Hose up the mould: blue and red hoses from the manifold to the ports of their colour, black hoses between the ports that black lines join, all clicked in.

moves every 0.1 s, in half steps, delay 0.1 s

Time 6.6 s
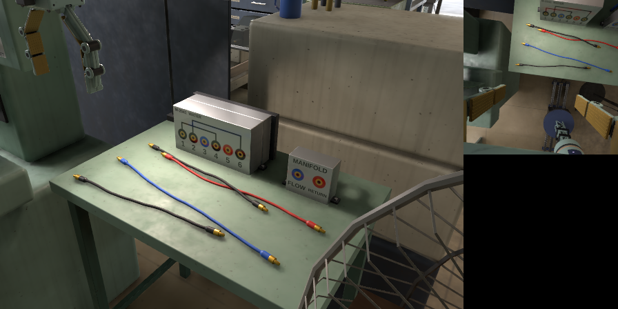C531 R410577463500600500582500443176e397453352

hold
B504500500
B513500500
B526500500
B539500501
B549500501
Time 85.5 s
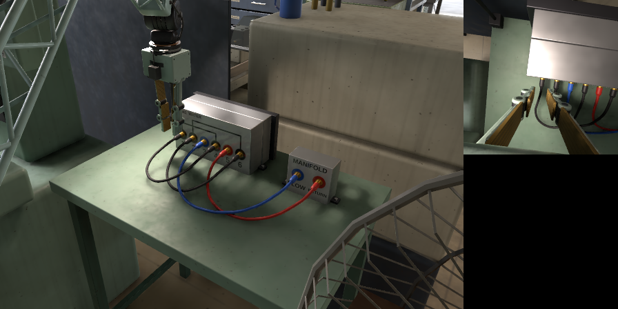C531 R452637535500600501582501443034e438493436

R457418437
R457432439
R461444446
R471460458
R478472469
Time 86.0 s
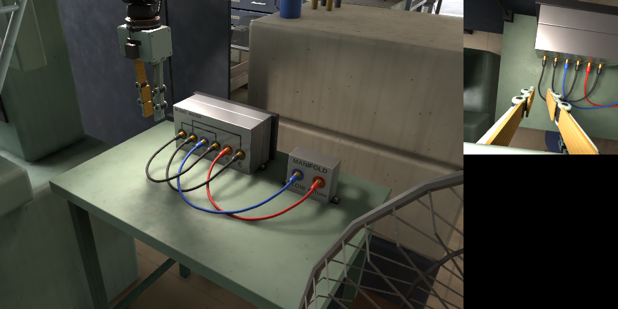C531 R441618519500600502582501443034e430471418

R488484485
hold
hold
hold
hold
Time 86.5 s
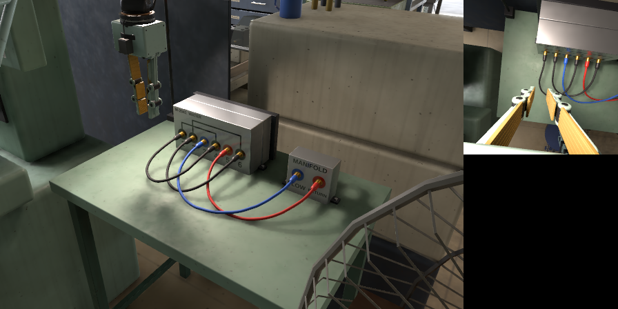C531 R440616517500600500582500443034e430469416

hold
hold
hold
hold
hold
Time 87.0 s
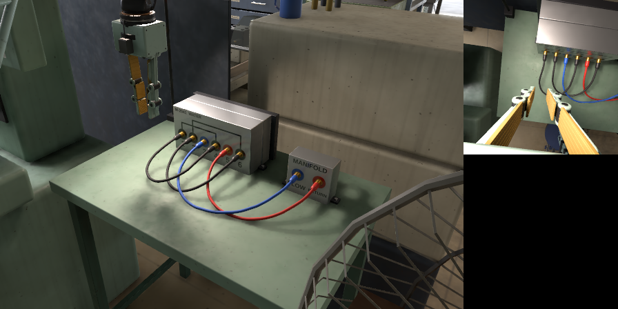C531 R440616517500600500582500443034e430469417

hold
hold
hold
hold
hold
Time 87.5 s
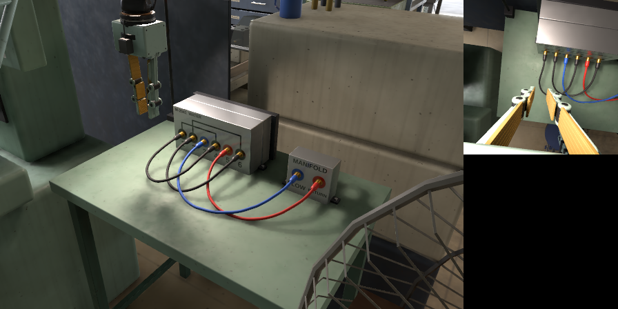C531 R440616517500600500582500443034e430469417

done
